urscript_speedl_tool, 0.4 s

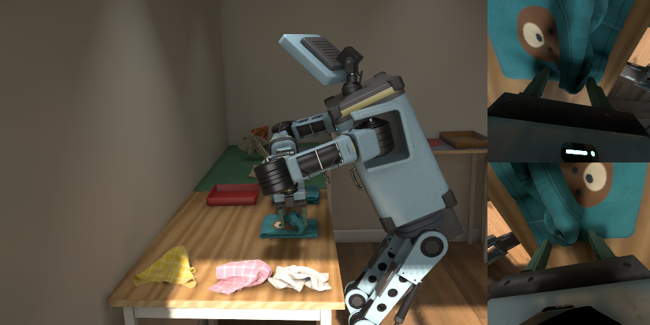R 160 599 1741, 10 99 -2, -98 10 18, 71. L 147 601 1608, 11 99 -1, 98 -11 -16, 70. Base. Camera 1430, -1 22 98, 100 6 0

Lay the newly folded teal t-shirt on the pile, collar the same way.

speedl(in_tool([-0.001, -0.078, 0.010, 0.19, -0.01, 0.00]), a=5) # right
rq_move(91) # right
speedl(in_tool([-0.002, 0.076, 0.009, -0.19, 0.01, 0.00]), a=5) # left
rq_move(92) # left
set_base([0.000, 0.000, 0.000])
